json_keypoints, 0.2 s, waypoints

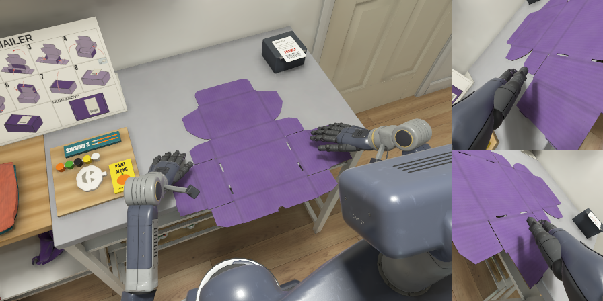R 413 -241 816, 4 3 -100, 85 52 6, 29, tips 56 104 75, 26 143 97, 4 153 102, -18 145 98, -40 123 85. L 487 246 816, 1 -2 -100, -89 45 -2, 30, tips 55 -104 75, 27 -143 96, 5 -153 102, -18 -145 98, -40 -123 85. Base. Camera -16 254 1715, 53 -17 -83, -34 -94 -2
{"right": {"points": [407.3, -245.1, 936.1, 391.6, -253.8, 814.9, 433.6, -228.2, 817.6], "thumb": [55.7, 103.9, 74.5], "index": [26.5, 143.4, 96.6], "middle": [4.3, 152.9, 102.5], "ring": [-17.6, 144.7, 97.7], "little": [-39.6, 122.5, 84.9]}, "left": {"points": [485.0, 248.5, 936.2, 464.5, 257.0, 815.7, 508.8, 234.9, 816.8], "thumb": [55.0, -103.8, 74.8], "index": [26.9, -143.2, 96.4], "middle": [4.6, -153.5, 102.4], "ring": [-17.5, -144.9, 97.6], "little": [-39.6, -122.5, 84.9]}, "base": [0.0, 0.0, 0.000]}

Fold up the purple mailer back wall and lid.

{"right": {"points": [379.0, -232.3, 936.4, 369.8, -238.1, 814.5, 406.8, -207.9, 819.7], "thumb": [55.1, 103.6, 74.8], "index": [26.6, 143.2, 97.3], "middle": [4.2, 152.7, 102.5], "ring": [-17.5, 144.4, 98.4], "little": [-39.6, 122.9, 85.7]}, "left": {"points": [510.6, 260.1, 937.4, 495.4, 268.0, 816.2, 536.8, 242.6, 819.1], "thumb": [55.1, -103.7, 74.8], "index": [27.0, -143.3, 96.3], "middle": [4.6, -154.8, 100.1], "ring": [-17.5, -145.3, 97.0], "little": [-39.6, -123.0, 85.7]}, "base": [-0.1, 0.1, 0.000]}
